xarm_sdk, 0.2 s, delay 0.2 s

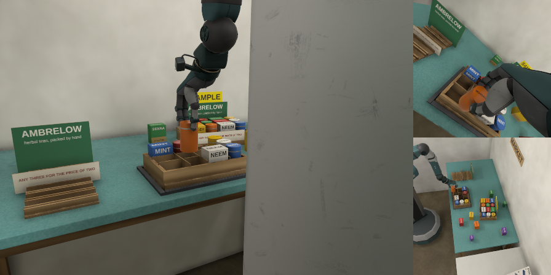R 278 464 168, -4 2 -100, 51 86 0, 41, tips 15 17 124, 22 72 126, 4 73 125. Base. Camera -332 33 322, 82 51 -25, 52 -85 0
arm.set_servo_cartesian([278.0, 464.3, 168.1, -179.8, -2.6, 149.5])
arm.set_gripper_position(360)
arm.move_thumb(14.6, 17.2, 124.1)
arm.move_index(21.6, 72.5, 125.8)
arm.move_middle(3.8, 73.2, 125.5)
base.move(0.0, 0.0, 0.0)

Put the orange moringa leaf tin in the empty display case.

arm.set_servo_cartesian([312.7, 471.6, 166.5, -180.6, -0.8, 149.1])
arm.set_gripper_position(226)
arm.move_thumb(14.8, 23.3, 123.3)
arm.move_index(21.2, 67.7, 124.4)
arm.move_middle(3.9, 70.1, 124.3)
